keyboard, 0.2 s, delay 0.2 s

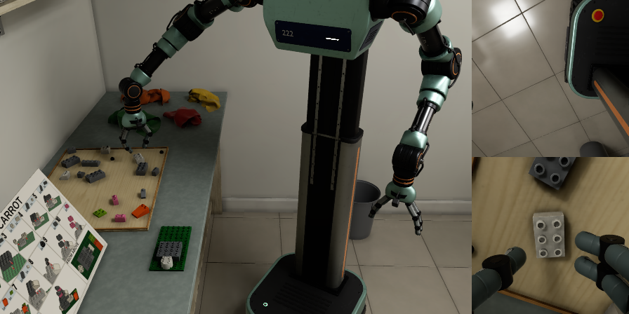R -394 809 1550, -2 100 -1, -88 -2 -48, 40, tips 0 -29 145, 12 28 147, -12 28 147. L 493 894 1169, 0 100 0, -84 0 54, 126, tips 0 75 145, 12 -74 147, -12 -74 147. Base. Camera 1681, -1 49 87, 100 2 0

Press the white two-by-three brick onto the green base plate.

R> f13 z7 L> w1
